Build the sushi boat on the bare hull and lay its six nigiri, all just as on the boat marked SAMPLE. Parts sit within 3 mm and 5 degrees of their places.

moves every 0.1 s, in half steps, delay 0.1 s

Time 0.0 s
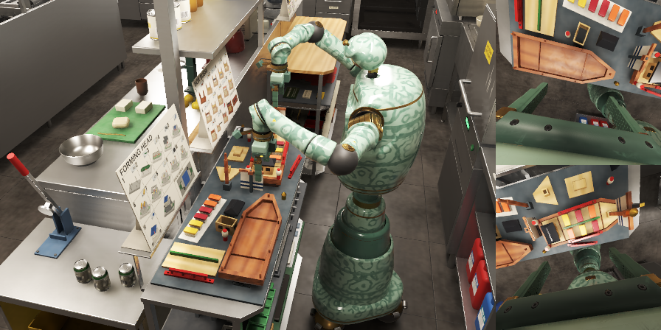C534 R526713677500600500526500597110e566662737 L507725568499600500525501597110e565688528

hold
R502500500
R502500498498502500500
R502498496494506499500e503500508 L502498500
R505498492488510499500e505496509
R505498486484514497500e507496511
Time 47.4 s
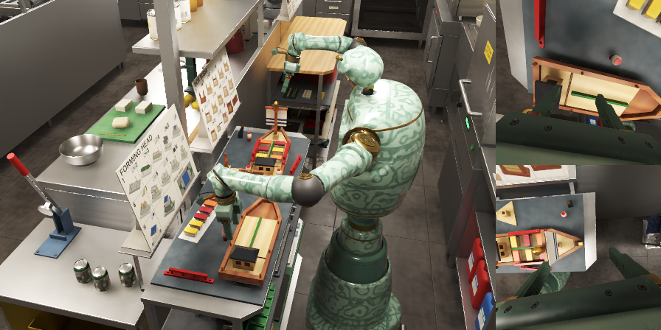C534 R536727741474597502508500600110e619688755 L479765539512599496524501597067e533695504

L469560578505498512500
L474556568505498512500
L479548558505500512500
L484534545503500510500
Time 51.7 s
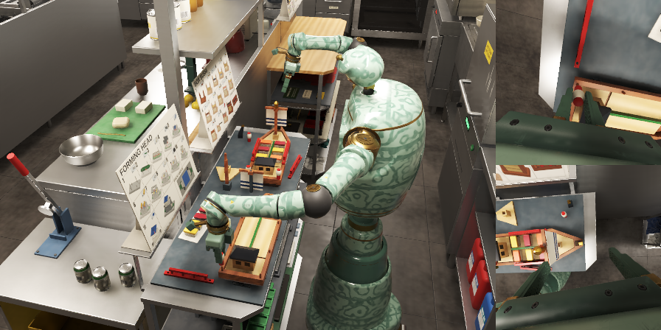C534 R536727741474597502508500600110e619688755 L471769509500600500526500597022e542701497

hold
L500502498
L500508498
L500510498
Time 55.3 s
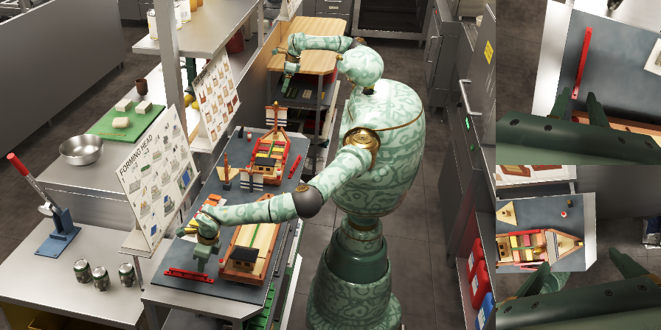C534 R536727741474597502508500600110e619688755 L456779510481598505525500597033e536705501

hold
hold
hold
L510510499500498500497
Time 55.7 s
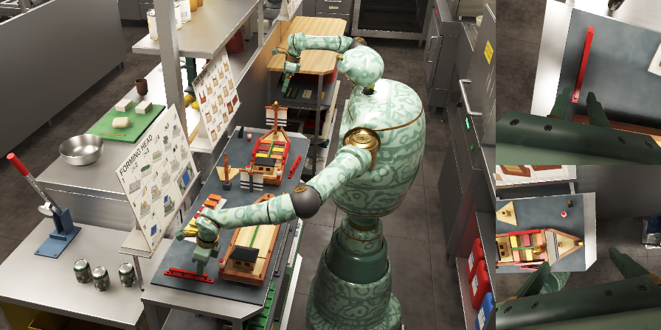C534 R536727741474597502508500600110e619688755 L455781510480598505526500597033e535706502

L516524497
L512534497
L504538500
L498532502
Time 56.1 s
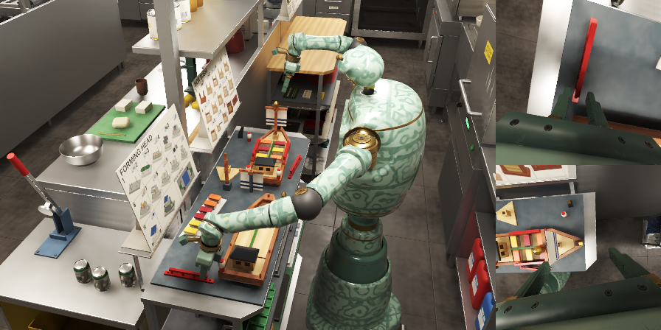C534 R536727741474597502508500600110e619688755 L457787510480598505525500597030e536707501

L496522500
Le493498505
L502502500
hold
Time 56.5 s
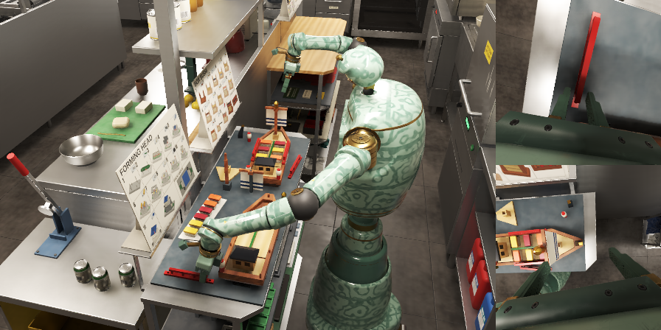C534 R536727741474597502508500600110e619688755 L456791510480598505525500597030e534709503

L500500500500498500500
hold
hold
L502498500500500500470
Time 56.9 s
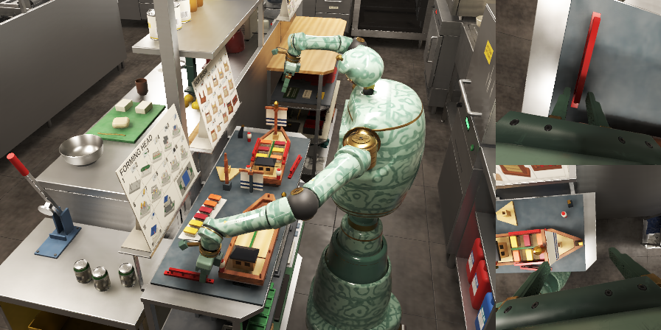C534 R536727741474597502508500600110e619688755 L456791510480598505524500597030e534709503

hold
hold
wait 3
L498498500
L492488503
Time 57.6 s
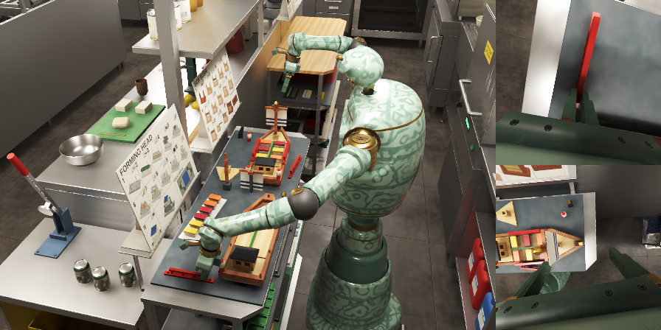C534 R536727741474597502508500600110e619688755 L456791510480598505524500597009e534709503

L483478511502504502500
L469478529504522504500
L462478547506542505500
L479464556505556507500
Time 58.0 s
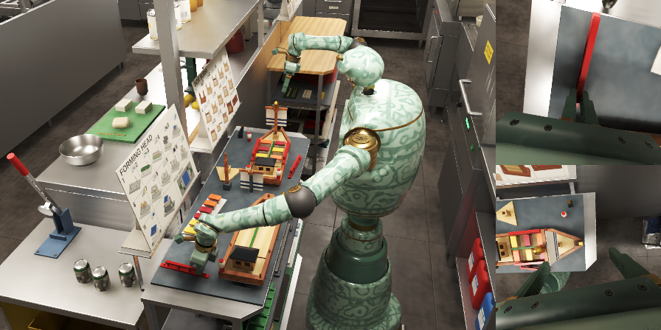C534 R536727741474597502508500600110e619688755 L451787514479597509535499594009e532709505

L505446557503562508500
L533430553501562506500
L556422551500564504500
L570418550498564504500
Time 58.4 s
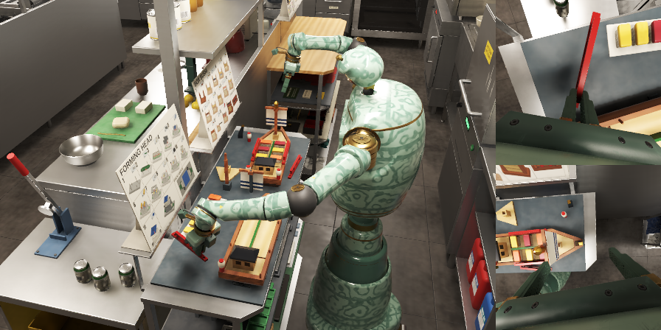C534 R536727741474597502508500600110e619688755 L456773527482596520577501564009e535705502

L578422547496564502500e539472467
L580436545494564497500
L578452545492564495500
L566478544492564495500
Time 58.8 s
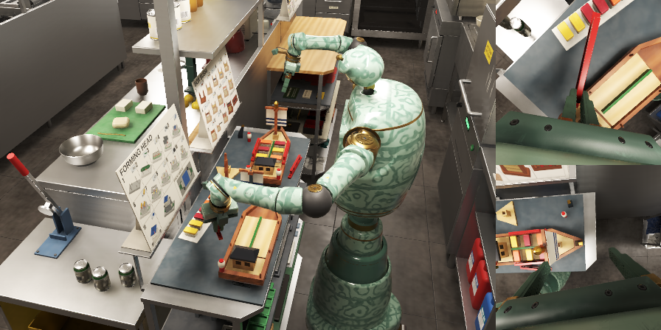C534 R536727741474597502508500600110e619688755 L470760536490597522596504527009e542701497

L553506541495562493500
L533538535497554494500
L518560526498544496500
L507558513502528498500
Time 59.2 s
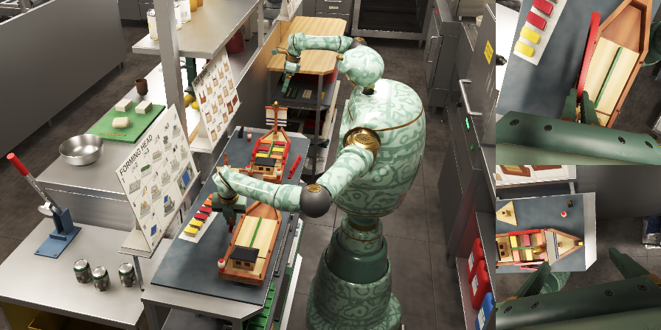C534 R536727741474597502508500600110e619688755 L480766545504598520598500481009e540702498

L502542504502514500500
L502520500
L502506500
hold
